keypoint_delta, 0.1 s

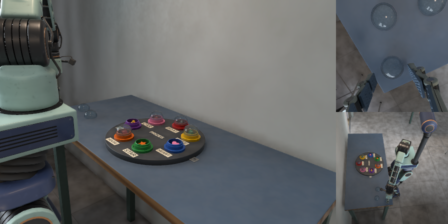R -486 350 1126, 0 100 0, 51 0 -86, 68. Base. Camera 412, 1 33 94, 100 -4 0

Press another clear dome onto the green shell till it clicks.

R501514499496501499505501504 B500500500
